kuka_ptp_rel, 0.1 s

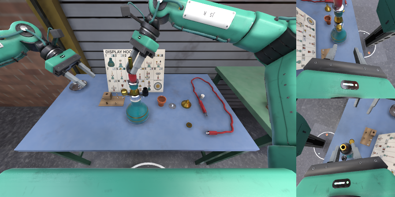R joints 109 23 -86 95 -46 74 -47, 481 66 333, -30 50 -81, 87 50 -1, 38. L joints 122 69 -111 109 -35 77 -70, 477 261 281, -19 -68 -71, -96 26 0, 56. Torso joints 473. Base. Head 0 48. Camera 133 1 542, 67 0 -75, 0 -100 0

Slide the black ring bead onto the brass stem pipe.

R: PTP_REL {A1 -0.04, A2 0.04, A3 -0.02, A4 0.14, A5 -0.05, A6 -0.09, A7 0.05}
R: GRIP(28.2)
